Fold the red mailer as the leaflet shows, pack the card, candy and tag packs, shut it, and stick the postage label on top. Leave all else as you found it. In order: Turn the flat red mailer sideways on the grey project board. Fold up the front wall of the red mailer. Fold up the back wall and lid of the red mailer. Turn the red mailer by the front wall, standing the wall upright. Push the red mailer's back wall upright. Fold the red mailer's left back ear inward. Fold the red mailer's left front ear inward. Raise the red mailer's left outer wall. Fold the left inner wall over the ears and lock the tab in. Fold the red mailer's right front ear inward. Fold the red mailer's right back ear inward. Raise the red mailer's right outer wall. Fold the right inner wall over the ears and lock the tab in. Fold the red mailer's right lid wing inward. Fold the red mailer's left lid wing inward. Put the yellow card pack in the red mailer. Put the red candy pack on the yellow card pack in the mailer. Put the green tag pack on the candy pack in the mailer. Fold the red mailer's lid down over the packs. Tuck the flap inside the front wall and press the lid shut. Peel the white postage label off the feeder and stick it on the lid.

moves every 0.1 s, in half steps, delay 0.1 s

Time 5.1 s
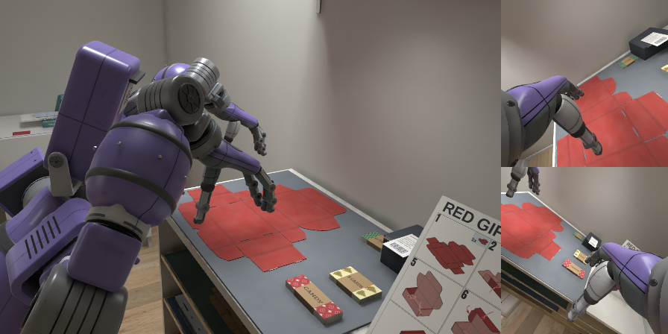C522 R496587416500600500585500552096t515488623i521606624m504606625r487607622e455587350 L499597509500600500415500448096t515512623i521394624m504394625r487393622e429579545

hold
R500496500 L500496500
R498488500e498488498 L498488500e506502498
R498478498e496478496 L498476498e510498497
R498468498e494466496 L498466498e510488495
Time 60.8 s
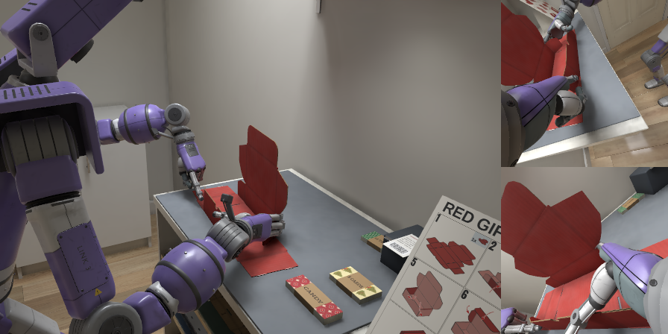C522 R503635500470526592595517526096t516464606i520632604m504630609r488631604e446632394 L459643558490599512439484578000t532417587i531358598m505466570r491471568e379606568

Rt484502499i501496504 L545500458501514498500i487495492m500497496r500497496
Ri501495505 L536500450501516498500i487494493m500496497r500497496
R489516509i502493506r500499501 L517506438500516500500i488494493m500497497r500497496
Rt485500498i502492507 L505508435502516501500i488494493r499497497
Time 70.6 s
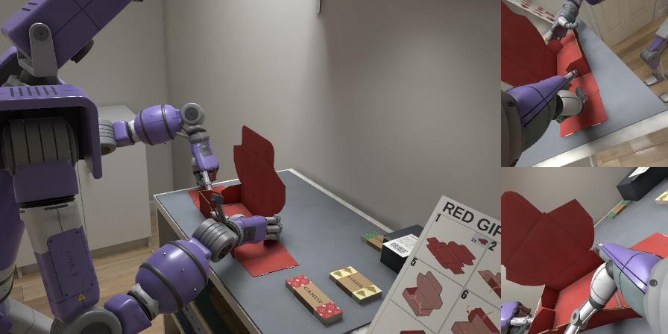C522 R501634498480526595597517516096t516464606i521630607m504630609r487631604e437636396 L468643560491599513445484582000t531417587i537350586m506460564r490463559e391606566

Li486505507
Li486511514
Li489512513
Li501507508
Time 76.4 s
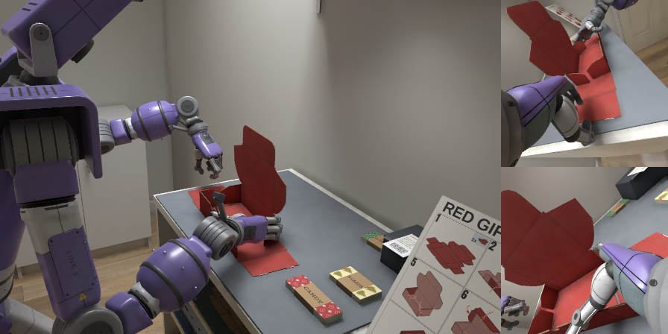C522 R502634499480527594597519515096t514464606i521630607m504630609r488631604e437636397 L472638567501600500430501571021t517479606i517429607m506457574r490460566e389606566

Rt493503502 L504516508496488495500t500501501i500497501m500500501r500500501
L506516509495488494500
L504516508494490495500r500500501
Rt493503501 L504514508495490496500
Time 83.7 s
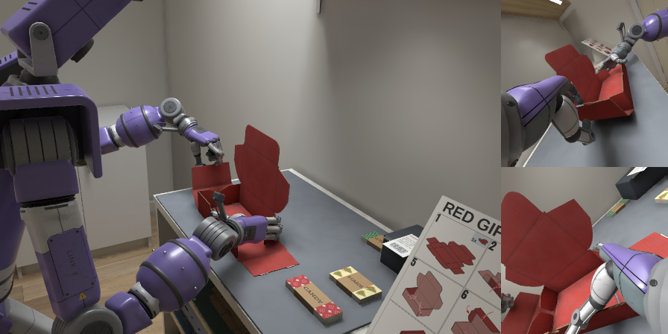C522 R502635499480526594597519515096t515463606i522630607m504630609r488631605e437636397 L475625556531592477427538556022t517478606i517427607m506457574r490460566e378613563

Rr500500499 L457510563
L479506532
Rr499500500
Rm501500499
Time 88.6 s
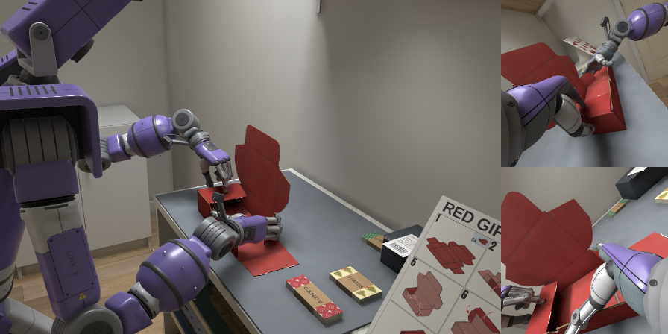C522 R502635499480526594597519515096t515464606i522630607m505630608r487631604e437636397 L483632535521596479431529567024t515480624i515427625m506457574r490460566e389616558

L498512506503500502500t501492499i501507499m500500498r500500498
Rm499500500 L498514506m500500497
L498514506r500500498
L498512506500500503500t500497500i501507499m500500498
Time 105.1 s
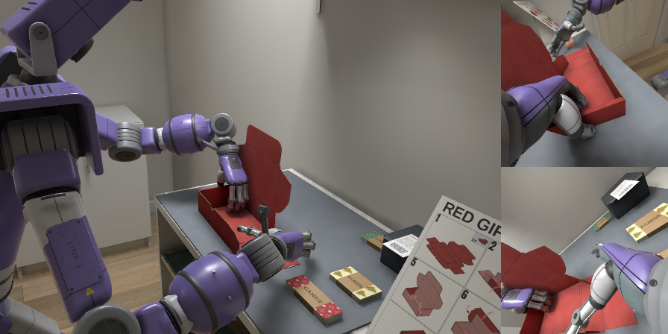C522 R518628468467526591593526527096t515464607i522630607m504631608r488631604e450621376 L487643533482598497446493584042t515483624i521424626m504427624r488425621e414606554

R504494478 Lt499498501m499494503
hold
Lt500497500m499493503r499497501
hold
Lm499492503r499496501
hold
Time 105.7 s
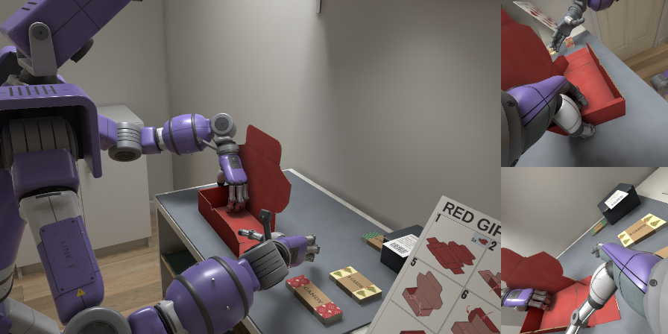C522 R518628465466526591593526527096t515463607i522630607m504631608r488631604e449620375 L487643533482598497446493584042t515482625i521424626m504427625r487425622e414606554

R503504502
Lm499491503r500497500
hold
Lt500497499
Lm499490503
Rt504503505i504502500m500495507r498495507
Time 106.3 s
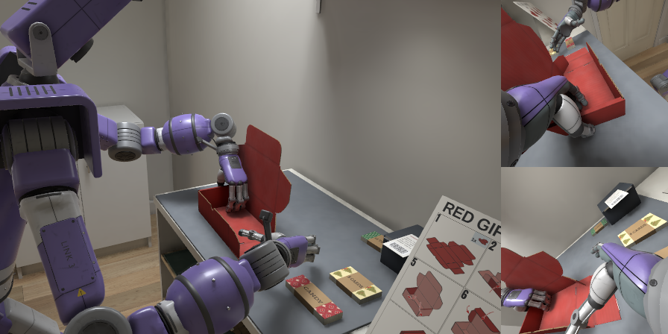C522 R519628465466526591593526527096t515463607i522630607m504631608r488631604e449620375 L487643533482598497446493584041t515482625i521424626m504427625r487423622e414606554

Rt507514512i505508495m500492507r498491508 Lm499489503
Rt508524515i504508494m500487507r498484508 Lr500499500
Rt513520510i502508493m499486506r498483508
Rt511529508i501506495m498487506r495484506 Lt501498500m499488503r501500501
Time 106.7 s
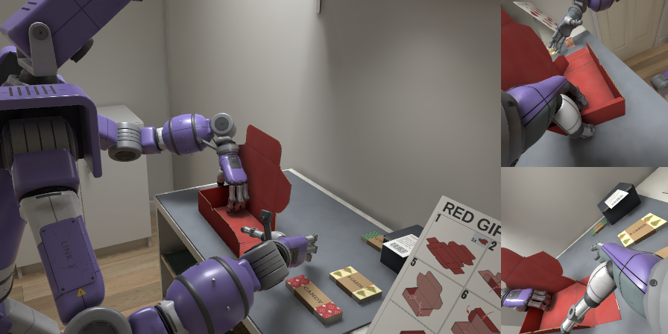C522 R519628465466526591593526527096t521477618i526637603m504622615r486621612e449620375 L487643533482598497446493584041t515482624i521424626m504426625r487423622e414606554

Rt506544505i500504496m499483503r497482505
Rt501546501i500502498m501483502r499482503 Lr500501500
Rt501546494m502483501r501483502 Lm499489503r500501500
Rt501544486m502483500r502483500 Lr500501500
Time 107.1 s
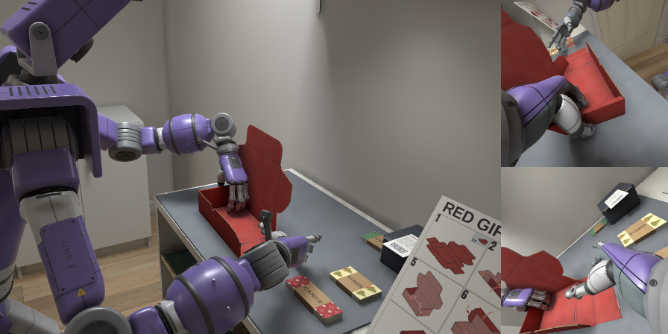C522 R519628465466526591593526527077t531529626i527643597m503598621r482595620e449620375 L488643533483598497446493584042t516481624i521424626m504424625r488423622e414606554

Rt501531486m501483498r502483499 Lr500501500
Rt500520487m500484497r502483498 Lt499501500
Rt500513487m500484495r502484496 Lm500491503
Rt500512485m500485494r502484495 Lm500492503
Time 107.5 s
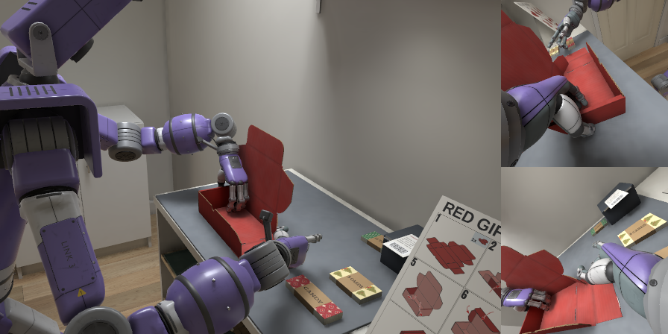C522 R519628465466526591593526527026t532569610i527644597m504577619r485573619e449620375 L488643533483598497446493584042t515481624i521424626m504423625r488424622e414606554

R501500498498496496500t499510485m500486493r502485494
R497500493495486486500t502506489m500487492r502486493
R493500490491476479500t503504492m501488491r502487492
R491500489488472476500t503502494m501489491r502488491 Lm500493503
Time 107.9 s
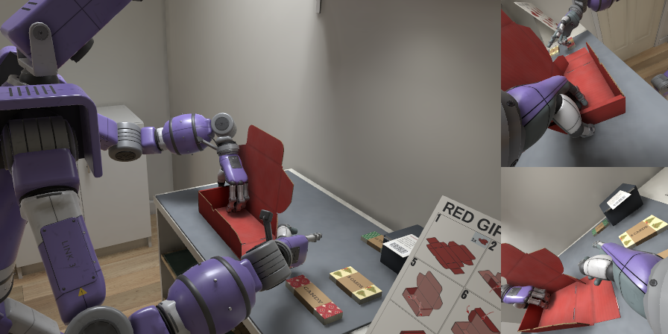C522 R518628464462530588592521533005t534580593i527644597m504558609r487553610e451619375 L488643533483598497446493584042t515481624i521424626m504423625r488424622e414606554

R491500489488470476500t504502495m500490490r502489490
R491500489488470476500t504501496m500491490r502490490
R491500489489472477500m500492489r501491489 Lm500493503
R491500489489472477500t494499500m500493489r501492489
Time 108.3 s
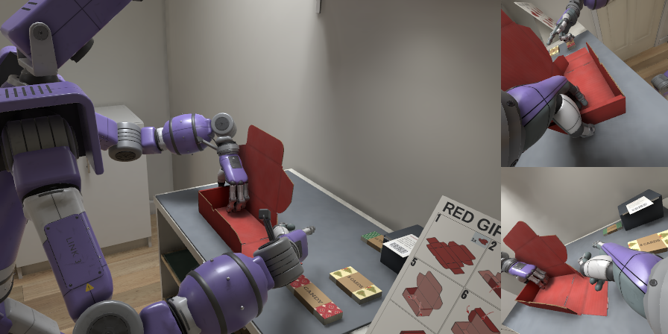C522 R516628462452543577587510548000t538584587i527644597m505546598r490540599e454617375 L488643533483598497446493584042t515481624i521424626m504423625r488424622e414606554

R491500491489472477500t492500501m500494489r501493488 Lm500494503
R490502490488472476500m500495489r501494488
R490500490488472476500m500496489r501495488
R490500490489472477500m500497489r500496488
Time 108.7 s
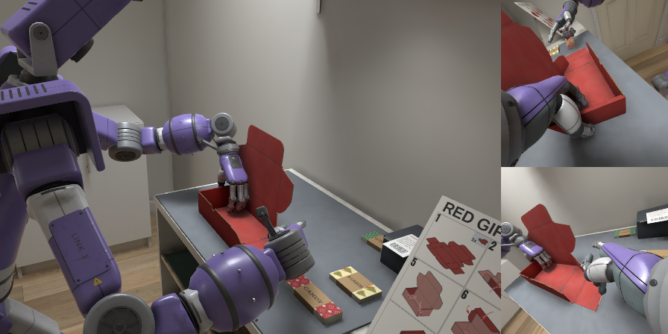C522 R513629459447558562576500565000t532583587i527644597m505538583r491530584e458614375 L488643533483598497446493584042t515481624i521424626m504424625r488424622e414606554

R491500489489472477500m500498490r500499491
R490500490489472477500m500500492r500501493 Lm500494502
R490500490488472476500m500502494r500502495
R488500489488472476500m500503496r500503496 Lm500495502
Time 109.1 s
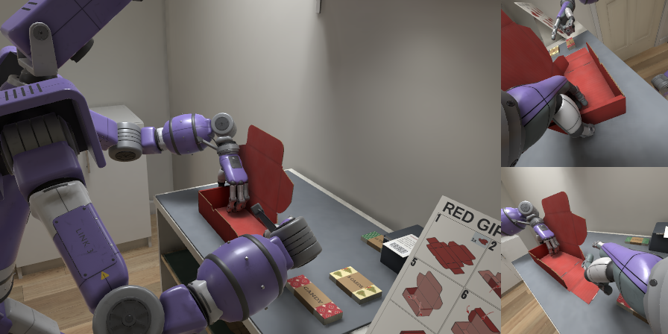C522 R511629456447572545560494580000t531583587i527644597m505535570r491528570e462611375 L488643533483598497446493584042t515481624i521424626m504424626r488424622e414606554

R488500489489472477500m500504497r500503496
R487502491489472477500m500503497r499503496
R487502491488470476500r499503496
R487502491489472477500r499503496
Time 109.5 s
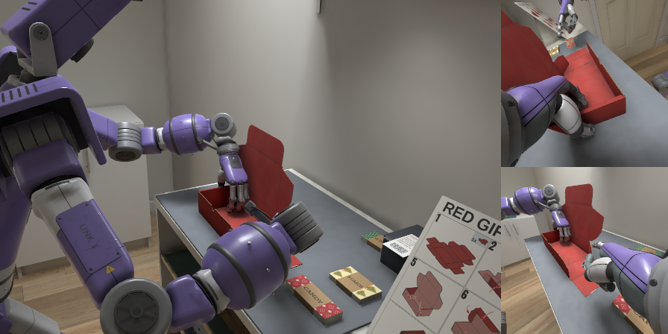C522 R508630453453584528541493591000t531583587i527644597m505540565r491531565e465608374 L488643533483598497446493584042t515481624i521424626m504424625r488424622e414606554

R485500489489472477500r500504497
R485502489488472476500r500504497
R487502491488472476500 Lm500496503
R487502491489472477500
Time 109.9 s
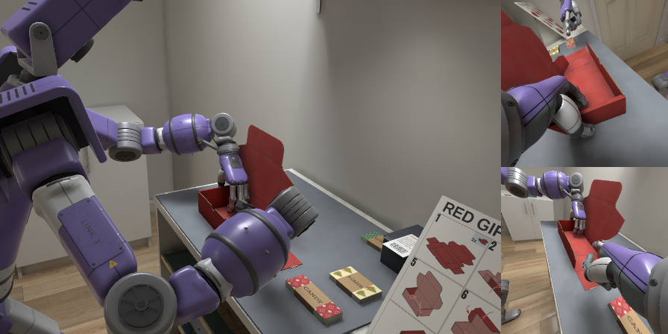C522 R505631450465593511520496598000t531583587i527644597m505540564r490536560e467605373 L488643533483598497446493584042t515481624i521424626m504424625r488424622e414606554

R487504491489470477500
R487506493489470477500 Lm500496502
R489510495488472476500
R489516495489474477500
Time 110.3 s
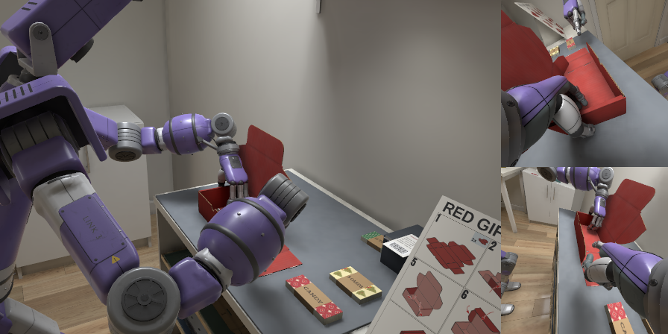C522 R503632447480598498498502600000t531583587i527644597m505540564r490537559e468603372 L488643533483598497446493584042t515481624i521424626m504424626r488424622e414606554

R488532496489472477500
R491560506489472477500
R504566515491476481500
R528540520495488489500
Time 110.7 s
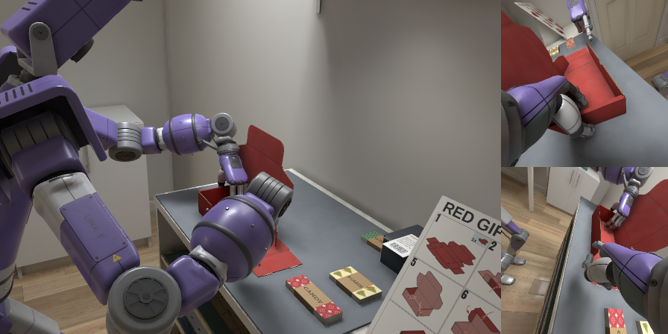C522 R502639446499599487479512597000t531583587i527644597m505540564r490537559e468603372 L488643533483598497446493584042t515481624i521424626m504424625r488424622e414606554

R545510523
R548500532
R541500542500498500500
R530500551500496500500i498500500 Lm500497502
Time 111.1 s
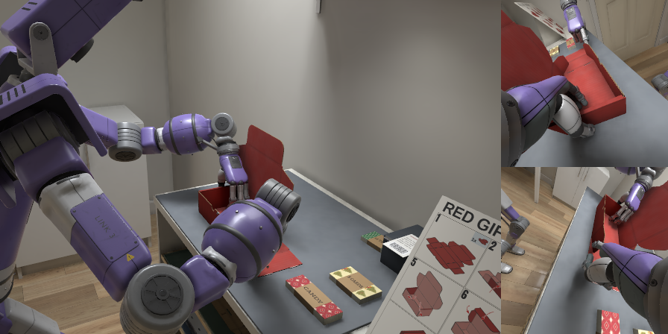C522 R510644452505599485474515595000t531583587i528644597m505540564r490537559e473607384 L488643533483598497446493584042t515481624i521424626m504424625r488424622e414606554

R522498555501494498500
R512498558501488498500i497500500
R500500559500484500500
R485500556498482499500i499501499
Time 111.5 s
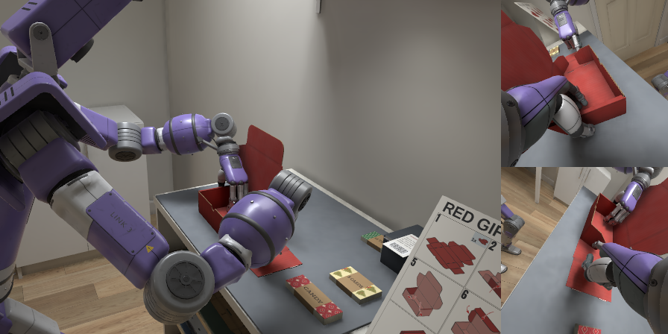C522 R514644462506599486469515594000t531583587i526643597m505540564r490537559e477608393 L488643533483598497446493584042t515481624i521424626m504424625r488424622e414606554

R469500547498482499500i501501498
R457502533500480500500i503501498
R457502518500482500500i505501498
R473502510i505501498
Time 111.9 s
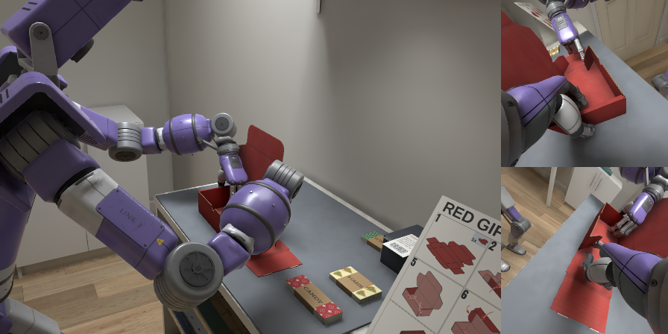C522 R507644473508599486455516588000t531583587i526644596m505540564r490537559e479610400 L488643533483598497446493584042t515481624i521424626m504424625r488424622e414606554

R498490503i504501499
R520466497502506501500i502499502
R531446491502514501500i499496505
R533442482500520500500i497498502
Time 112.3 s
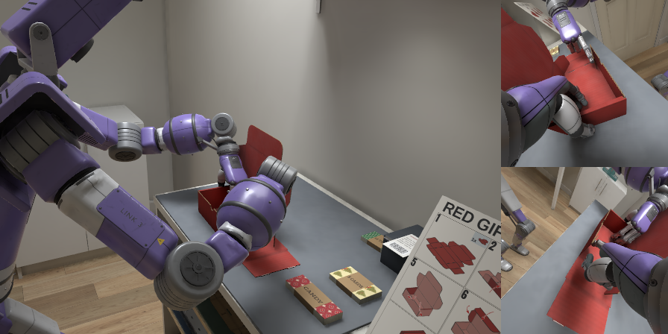C522 R507641473508599487454516587000t531583587i530644596m505540564r490537559e480609401 L488643533483598497446493584042t515482624i521424626m504425625r488424622e414606554

R531458473500524500500i497501499
R533480465500528500500
R534508456500532500500 Lt501500500
R540528440500534500500 Lm499496501
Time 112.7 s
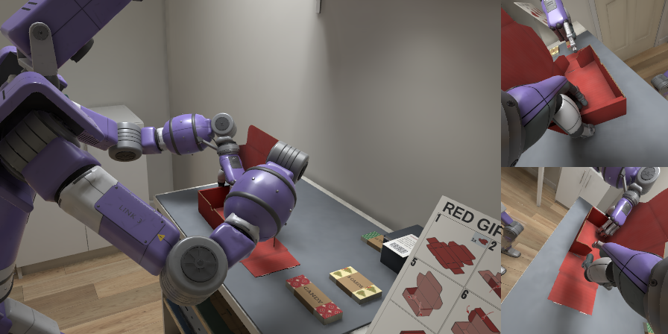C522 R514632466506599485472516595000t531583587i527643597m505540564r490537559e480605395 L488643533483598497446493584042t515482624i521424626m504425625r488424622e414606554

R547538438500530500500
R556538446500522500500
R558532470
R563524498500496500500 Lm500497502
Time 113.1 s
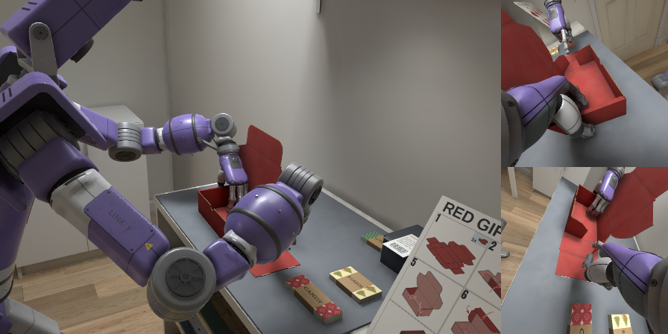C522 R523639455502599485490515598000t531583587i527643597m505540564r490537559e478605389 L488643533483598497446493584043t515482624i521424626m504424625r488424622e414606554

R557516524500488500500
R537508544498490499500
R509504546
R476502522498506499500 Lt499500500m500496503r500500499
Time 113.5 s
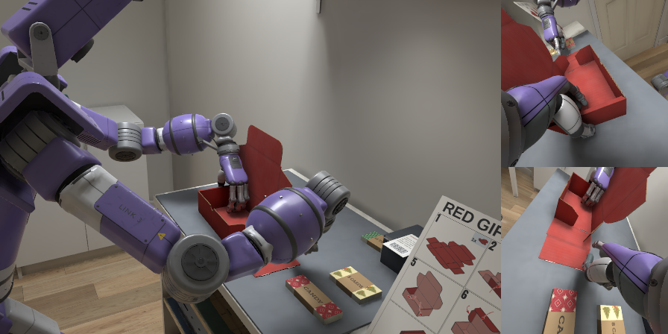C522 R534642460503599485485515598000t531583587i527643597m505540564r490537559e483604401 L488643533483598497446493584043t515482624i521424626m504425625r488424622e414606554

R463500503501512498500
R476500495
Lm499496503r500500501
Lt500499500
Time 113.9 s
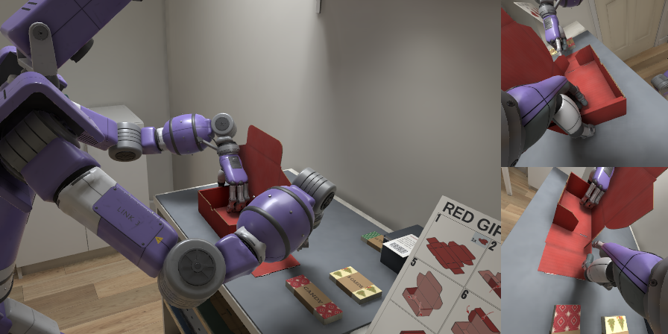C522 R529642461503599485491515598000t531583587i527643597m505540564r490537559e481606397 L488643533483598497446493584043t515482624i521424626m504425625r488424621e414606554

R500502500
R492500501499504502500
R473500503500512500500
R457500506500516500500
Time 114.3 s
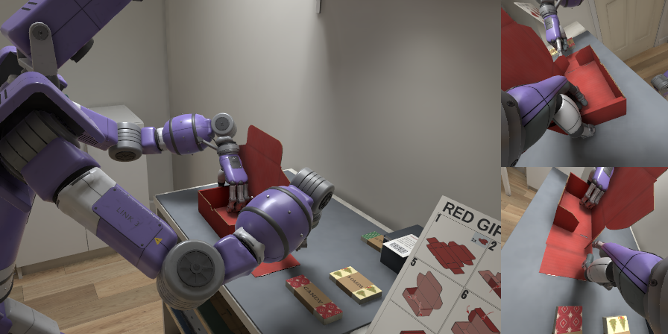C522 R527642461502599485493516599000t531583587i527643597m505540564r490537559e480606396 L488643533483598497446493584042t515482624i521424626m504425625r488424622e414606554

R447500511502518501500
R448500517502520501500 Lm500495502
R452502522500520500500i501501499
R455502529499520502500
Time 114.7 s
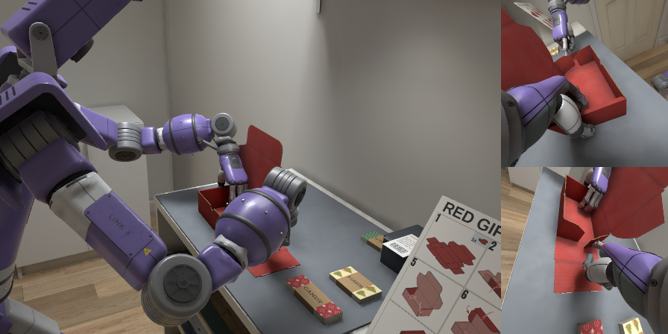C522 R515642464500599485509515599000t531583587i526643597m505540564r490537559e475610391 L488643533483598497446493584042t515482624i521424626m504425625r488424622e414606554

R462502536499520502500i503501498
R470500542500518500500
R478500548500520500500i503500499 Lt501499500
R488502551502520501500i501500500
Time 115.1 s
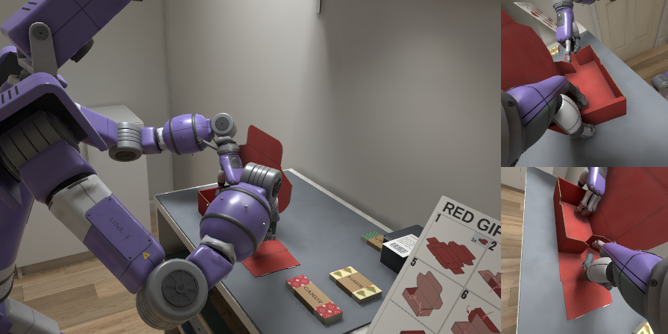C522 R509642472498599485521515597000t531583587i528644596m505540564r490537559e473613393 L488643533483598497446493584042t515482624i521424626m504425625r488424622e414606554

R500502554502522501500i499500500
R507502545500520500500i496498503
R507500525i494497504 Lt500499500
R503494502i493496505
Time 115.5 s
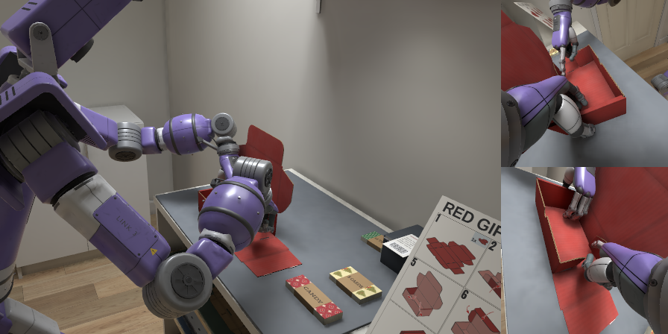C522 R508642481495599486535515593000t531583587i528641599m505540564r490537559e474616402 L488643533483598497446493584042t515482624i521424626m504424625r488424622e414606554

R497478483500492500500i492499501 Lm500496502
R495458472500488500500i495504496 Lt499500500
R498444464500486500500i501508490
R504440456500488500500i508510487
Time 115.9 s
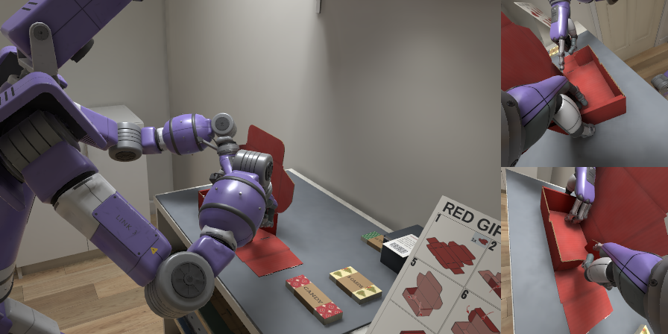C522 R508636478497599486530515594000t531583587i520642599m505540564r490537559e475614400 L488643533483598497446493584042t515481624i521424626m504424625r488424622e414606554

R514454443i512504494
R518470444499498502500i506503496
R512488467i500500501
Ri497499501
